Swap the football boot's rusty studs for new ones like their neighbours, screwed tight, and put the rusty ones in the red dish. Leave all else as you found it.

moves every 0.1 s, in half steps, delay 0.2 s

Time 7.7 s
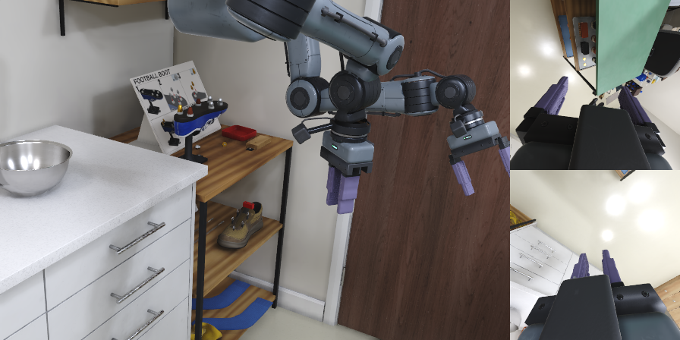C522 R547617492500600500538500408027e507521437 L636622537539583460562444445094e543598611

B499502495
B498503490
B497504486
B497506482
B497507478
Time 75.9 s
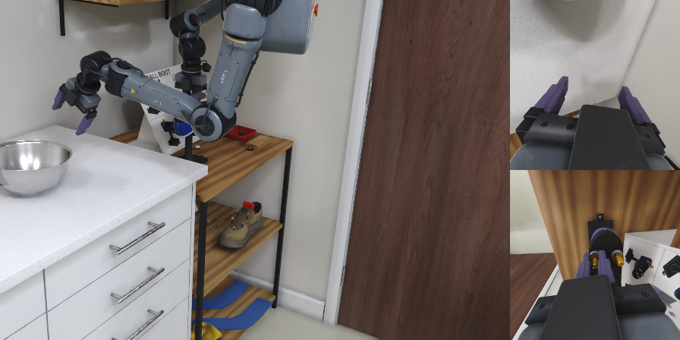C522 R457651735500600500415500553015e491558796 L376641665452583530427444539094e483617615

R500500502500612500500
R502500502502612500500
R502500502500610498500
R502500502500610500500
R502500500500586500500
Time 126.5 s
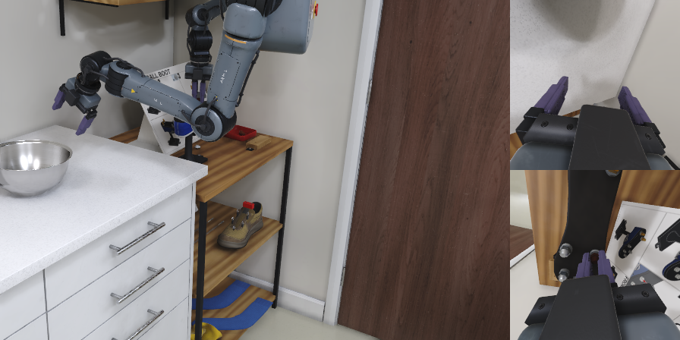C522 R461650769500600500401500485015e515545804 L376641665452583530427444539094e483617615

R500500500500386500500
R500500500500386500500
R500500500500386500500
R500500500500386500500e500494502
R502500500500386500500
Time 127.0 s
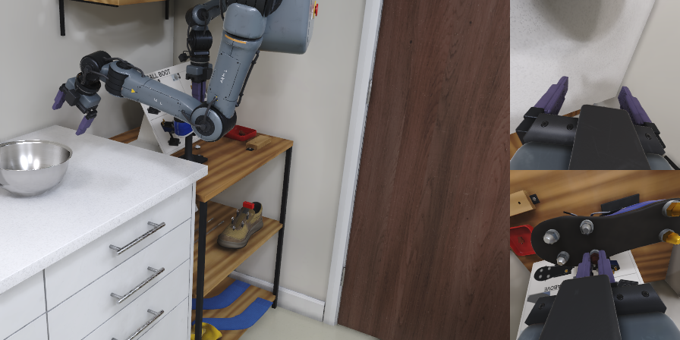C522 R461650769500600500467500406015e515545804 L376641665452583530427444539094e483617615

R500500500500386500500
R500500500500384500500
R500500500500386500500
R500500500500386500500
R500500500500386500500
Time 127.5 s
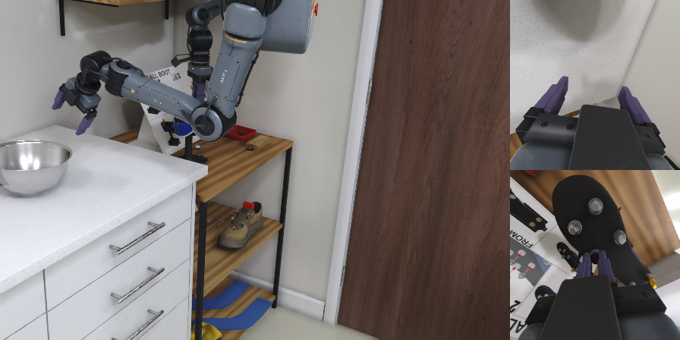C522 R461650769500600500569500427015e515544804 L376641665452583530427444539094e483617615

R500500500500386500500e498494502
R500500500500394500500
R500500500500434500500
R500500500500476500500
hold
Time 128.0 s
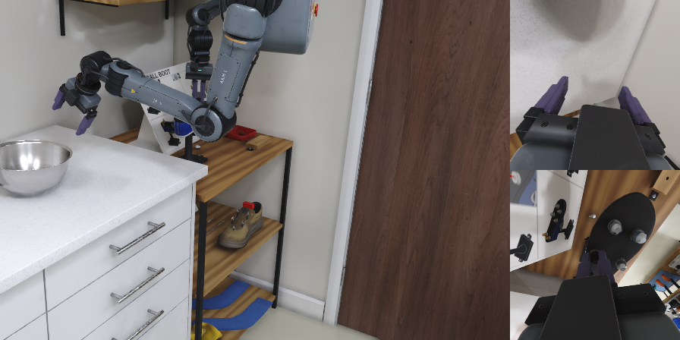C522 R461650769500600500598500520015e515544804 L376641665452583530427444539094e483617615

hold
R500500500500500500512
hold
hold
hold
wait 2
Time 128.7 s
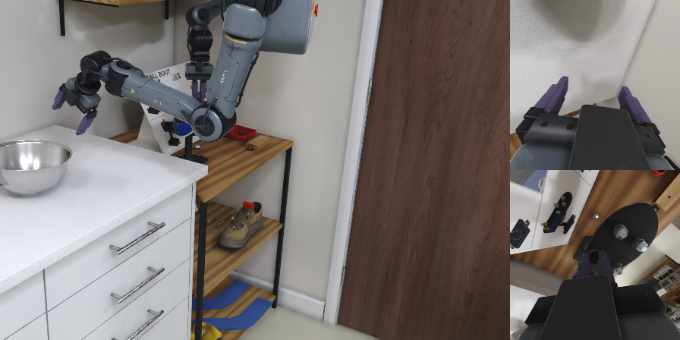C522 R461650769500600500597500525025e515544804 L376641665452583530427444539094e483617615

R500500500500508500500
R500500502500550500500
R500500502500592500500
R500500500500610500500
R500500500500614500500
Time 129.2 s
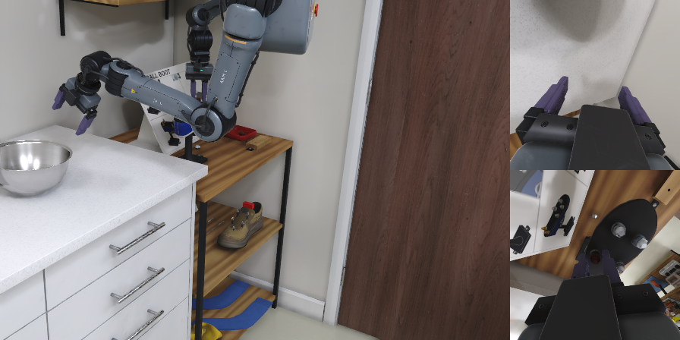C522 R461650769500600500600500498027e515544804 L376641665452583530427444539094e483617615

R500500500500614500500
R500500500500614500500
R500500500500614500500e498498500
R500500500500614500500
R500500500500614500500
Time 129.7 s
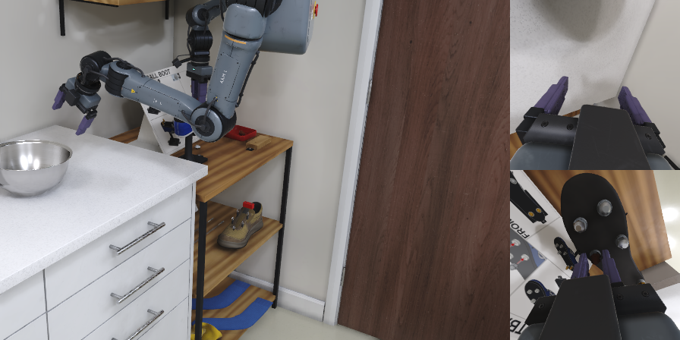C522 R462650769500600500546500411027e515544804 L376641665452583530427444539094e483617615

R502500500500614500500
R500500500500614500500
R500500500500614500500
R498500500500614500500
R500500500500614500500e494496500
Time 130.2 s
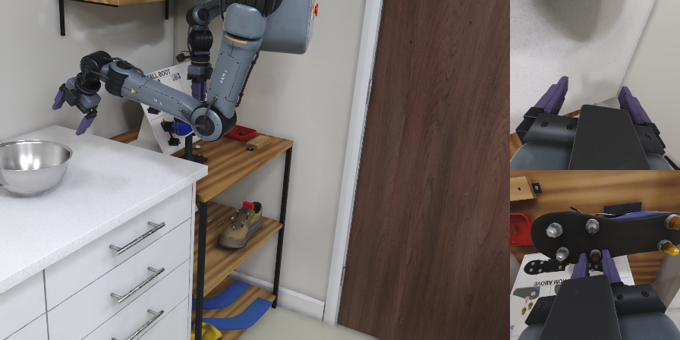C522 R462650769500600500442500418027e516545804 L376641665452583530427444539094e483617615

R500500500500614500500
R498498500500614500500
R502500500500614498500
R500500500500614500500
R500500500500614500500
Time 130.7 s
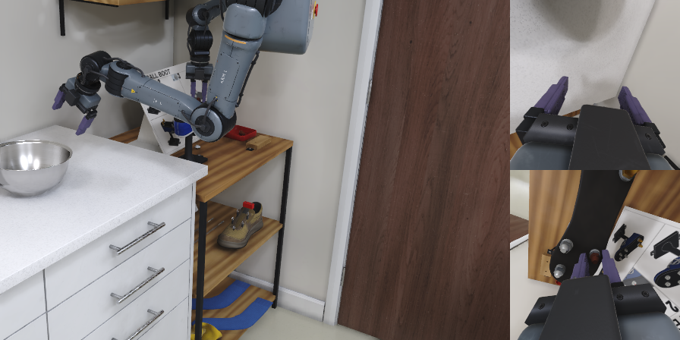C522 R462650769500600500401500513027e515545804 L376641665452583530427444539094e483617615

R502500500500614500500
R500500500500616500500
R500500500498614500500
R498500500500614500500
R500500500500606500473
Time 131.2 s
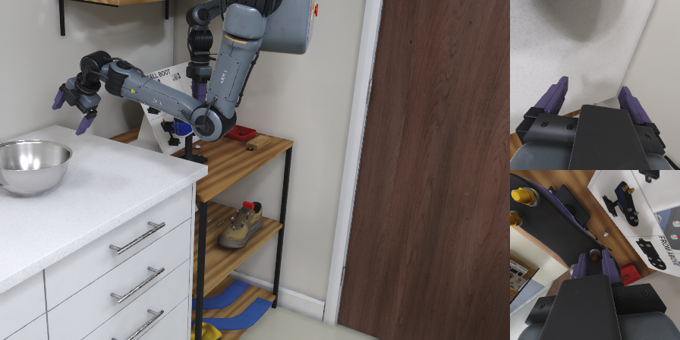C522 R462650769500600500467500594027e516545804 L376641665452583530427444539094e483617615

R500500498500566500500
hold
R500500500
R500500502500500500500e498492502
hold
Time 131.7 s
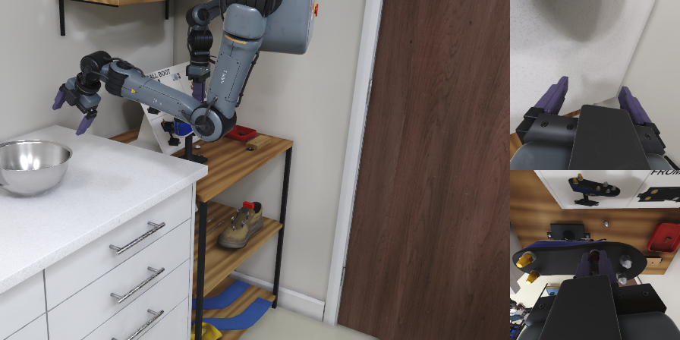C522 R462650769500600500528500596015e516546804 L376641665452583530427444539094e483617615

R500500502500492500500
R500500500500456500500
R500500500500416500500
R500500500500398500500
R500500500500394500500
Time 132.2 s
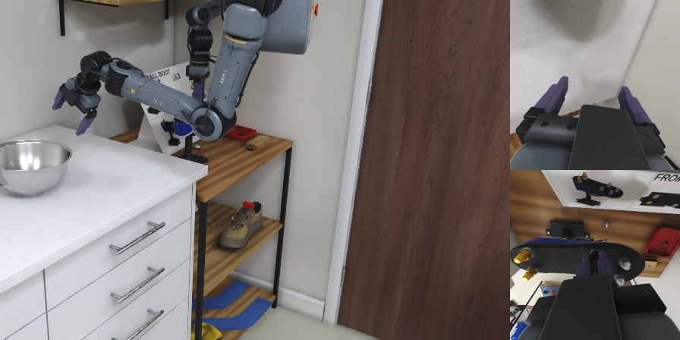C522 R462650769500600500505500600015e516545804 L376641665452583530427444539094e483617615

R500500500500394500500
R500500500500394500500
R500500500500394500500
R500500500500394500500
R500500500500394500500
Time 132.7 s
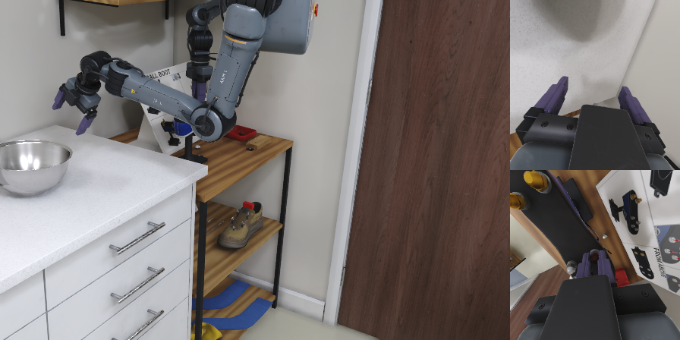C522 R462650769500600500418500557015e516545804 L376641665452583530427444539094e483617615

R500500500500394500500e494494500
R500500500500394500500
R500500500500394500500
R500500500500394500500
R502500500500394500500
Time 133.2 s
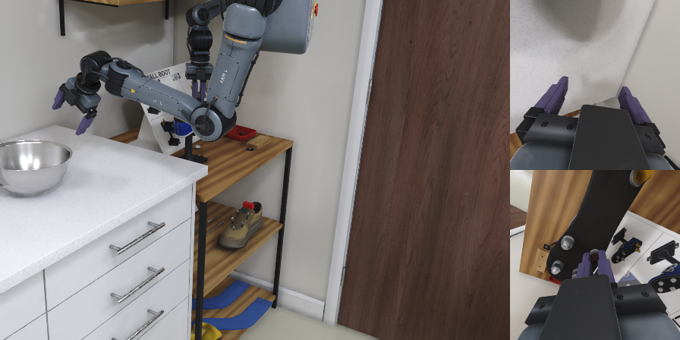C522 R461650769500600500408500461015e515544804 L376641665452583530427444539094e483617615

R502500500500394500500
R502500500500394500500
R502500500500396500500
R502500500500396500500
R502500500500394500500
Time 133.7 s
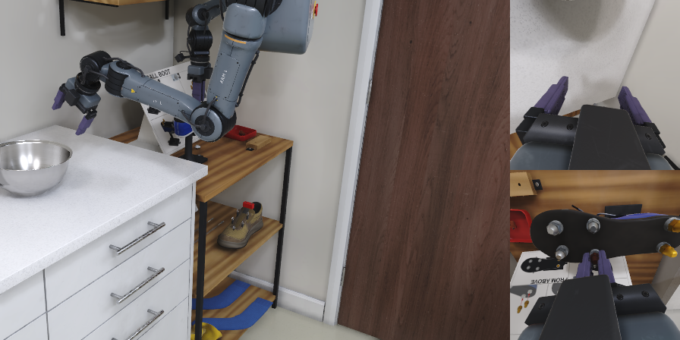C522 R461650769500600500485500401015e516544804 L376641665452583530427444539094e483617615

R502500500500394500500
R502500500500394500500e494494500
R502500502500394500500
R500500502500394500500
R502500500500402500500
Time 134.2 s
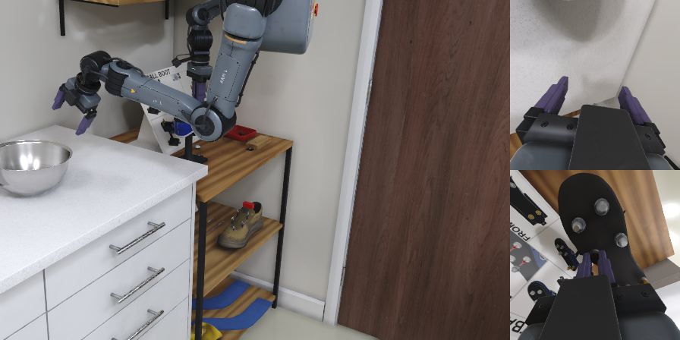C522 R461649769500600500575500434015e515544804 L376641665452583530427444539094e483617615

R500496502500440500500
R500492502500478500500
hold
hold
hold
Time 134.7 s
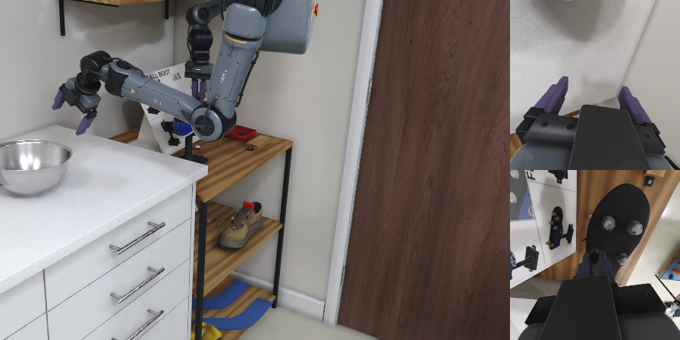C522 R462649769500600500599500486015e516543804 L376641665452583530427444539094e483617615

hold
hold
R500476500
R506454504502504502500
R526452530510520507500
R548464556515536513500
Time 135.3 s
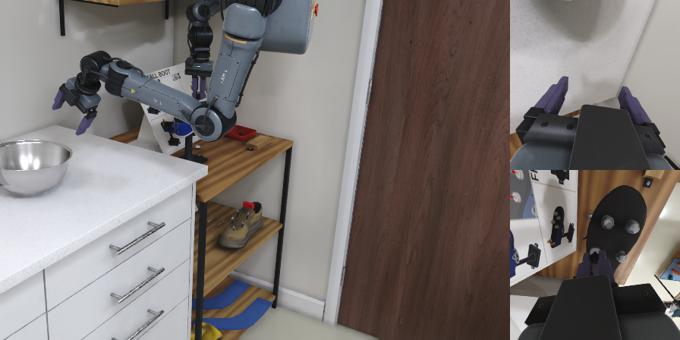C522 R462643770499600500599501485015e518542805 L376641665452583530427444539094e483617615

R565482571517552519500
R573498575518564523500e622470475
R573514573516572527500e617474466
R569530569512576531500e603478463
R568544565503576536500
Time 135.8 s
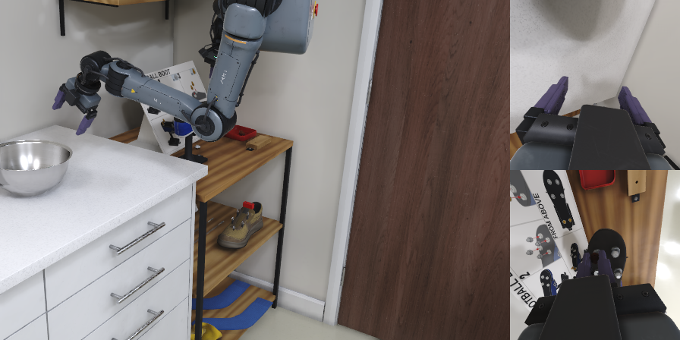C522 R479640788485597519576524440015e548534801 L376641665452583530427444539094e483617615

R564556559495574544500
R560564554489572547500e563498464
R555566548484566549500e538508479
R541556537487552541500e500506502
R530542528490538529500e473504518
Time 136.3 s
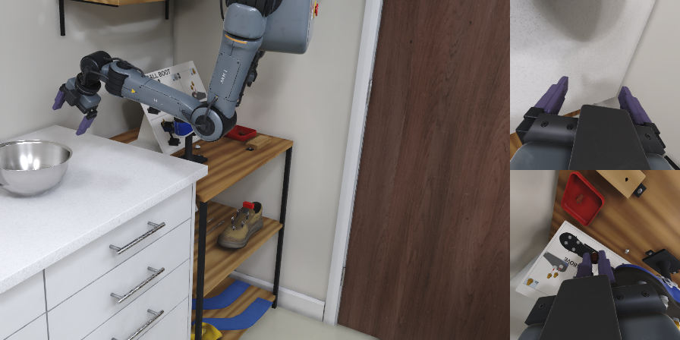C522 R496655804467589530507534406015e566532792 L376641665452583530427444539094e483617615

R522538524490532525500e456508527
R522540524490534523500e417510542
R526546526488538525500e378526555
R526552528486542531500
R526554524486542531500
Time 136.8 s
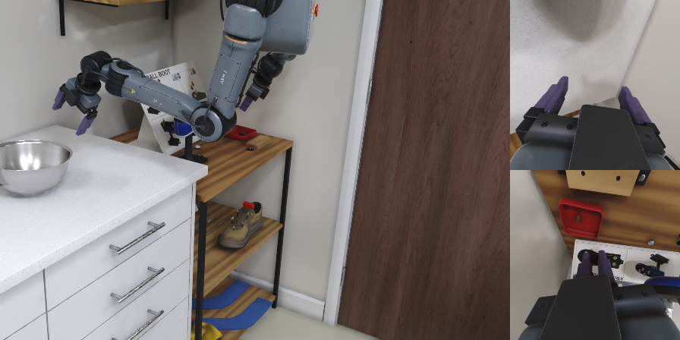C522 R503667812456583535465520408015e547536801 L376641665452583530427444539094e483617615

R521548520486536527500
R515536515490528521500e458564497
R507516509495516512500
hold
hold
